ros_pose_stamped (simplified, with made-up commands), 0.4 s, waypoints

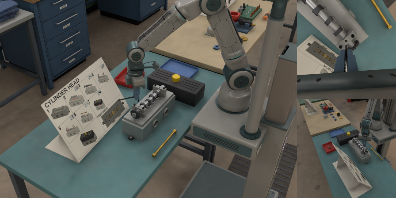R 417 293 206, 0 0 -100, -79 62 0, 4. Camera -290 1296 1144, 43 -66 -61, -84 -54 0
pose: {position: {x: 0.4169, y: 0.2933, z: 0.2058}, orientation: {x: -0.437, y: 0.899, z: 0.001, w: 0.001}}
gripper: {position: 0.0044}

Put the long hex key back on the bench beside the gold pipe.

pose: {position: {x: 0.3877, y: 0.3001, z: 0.1985}, orientation: {x: -0.680, y: 0.734, z: 0.000, w: 0.001}}
gripper: {position: 0.0000}
